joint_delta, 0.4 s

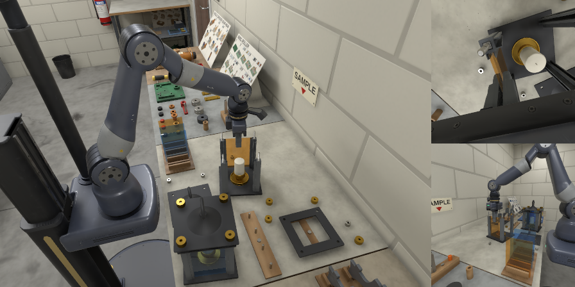R joints -11 34 87 0 60 24, 505 89 992, 0 0 -100, -23 -97 0, 4. Torso joints 535. Base. Camera 257 -685 1652, 16 76 -63, 97 -24 -5

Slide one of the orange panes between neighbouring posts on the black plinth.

R500507505500487500496 B500500500
